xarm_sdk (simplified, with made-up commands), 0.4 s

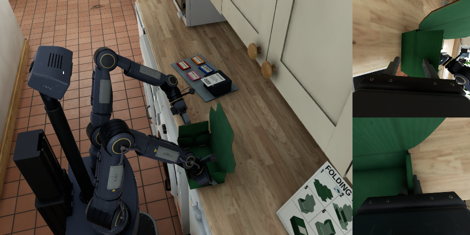R 504 -113 25, 55 -1 -84, -2 -100 0, 9. L 467 161 93, 25 -73 -64, -4 -67 75, 62. Base. Camera 233 -860 1164, 12 71 -69, 98 -21 -5
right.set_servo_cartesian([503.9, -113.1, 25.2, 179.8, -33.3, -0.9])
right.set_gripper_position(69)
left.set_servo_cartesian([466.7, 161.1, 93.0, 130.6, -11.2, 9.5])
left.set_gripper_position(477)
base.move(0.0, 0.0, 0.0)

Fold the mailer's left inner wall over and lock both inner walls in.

right.set_servo_cartesian([503.9, -111.9, 22.4, 180.0, -34.2, -0.9])
right.set_gripper_position(44)
left.set_servo_cartesian([483.8, 105.2, 77.1, 140.2, -20.7, 0.5])
left.set_gripper_position(398)
base.move(0.0, -0.1, 0.0)
